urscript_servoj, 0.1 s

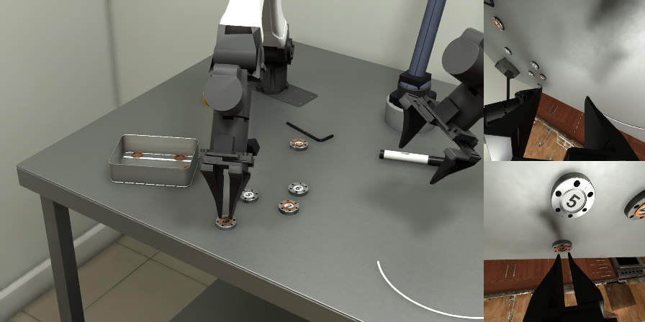R joints 30 30 94 20 90 -1, 490 -47 27, 51 31 -80, -52 86 0, 14. L joints 20 -32 140 36 74 19, 262 163 98, 45 -45 -77, 21 89 -40, 75. Camera 1264 657 771, -64 -56 -53, -65 76 0
servoj([0.5319, 0.5216, 1.6324, 0.3497, 1.5672, -0.0116]) # right
rq_move(207) # right
servoj([0.3453, -0.5662, 2.4460, 0.6197, 1.2906, 0.3314]) # left
rq_move(0) # left

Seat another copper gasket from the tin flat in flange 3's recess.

servoj([0.5319, 0.5200, 1.6443, 0.3357, 1.5667, -0.0117]) # right
